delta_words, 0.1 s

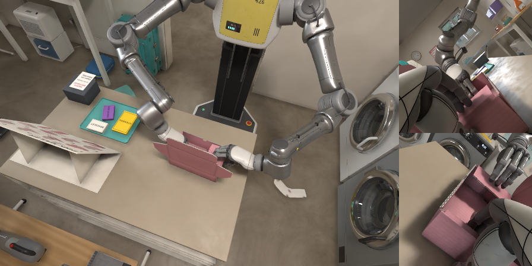R -52 876 481, -2 100 -7, 93 -1 -38, 35, tips 14 25 134, 24 77 135, 7 77 135, -11 77 131. L 132 823 414, -54 83 11, 75 54 -39, 36, tips 14 -25 134, 25 -77 136, 6 -77 135, -11 -77 132. Base. Camera 896, 4 84 55, 100 -5 0

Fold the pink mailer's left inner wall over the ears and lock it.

R right 1 down 9 tipleft 1 open 8t500500500i501516502m500500500r500500500 L left 2 down 7 away 2 tipnear 2 ccw 1 tipright 7 close 1t500500500i500500499r500499500 B500500500
